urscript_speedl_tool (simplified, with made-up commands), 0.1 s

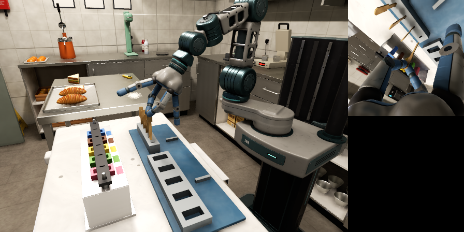R -80 273 640, -53 81 -24, 41 0 -91, 0, tips 0 -8 157, 118 0 144, 0 8 157, -117 0 144. Base. Camera 1297, 0 41 91, 100 0 0

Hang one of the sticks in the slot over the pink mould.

speedl(in_tool([-0.164, 0.142, 0.013, 0.00, 0.00, 0.00]), a=5)
rq_move(254)
set_thumb([0.000, 0.000, 0.000])
set_index([-0.018, 0.000, 0.015])
set_middle([0.000, 0.000, 0.000])
set_ring([0.017, 0.000, 0.012])
set_base([0.000, 0.000, 0.00])
